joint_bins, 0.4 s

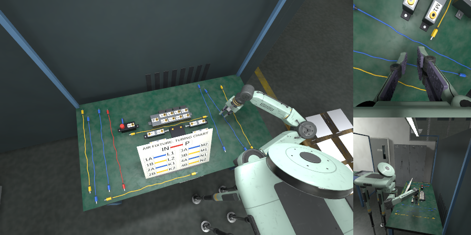R joints 81 109 -70 123 125 -85 110, 581 -33 130, 1 22 -97, 89 45 12, 20. Torso joints 594. Base. Camera 168 502 1189, 39 -18 -90, -27 -96 8

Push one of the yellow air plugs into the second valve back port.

90 124 103 118 115 148 201 43 128 128 128 128
